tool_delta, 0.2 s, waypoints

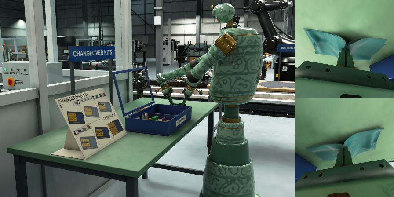R 186 449 2320, 38 92 -11, 28 -1 96, 2. L 272 449 2291, -39 91 11, -29 -1 -96, 3. Base. Camera 504, 0 17 98, 100 1 0

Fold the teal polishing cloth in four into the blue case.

R493500482500500500498 L491501482500500500497 B500500500
